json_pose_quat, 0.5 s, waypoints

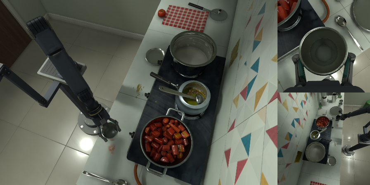R 526 -272 230, 55 -36 -76, -52 -86 3, 64. Camera 767 -422 1093, -20 41 -89, 94 35 -6
{"arm": {"position": [0.526, -0.272, 0.230], "rotation": [0.109, 0.904, -0.246, 0.331], "gripper": 0.064}}

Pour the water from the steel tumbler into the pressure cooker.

{"arm": {"position": [0.605, -0.197, 0.295], "rotation": [0.082, 0.928, -0.132, 0.338], "gripper": 0.055}}
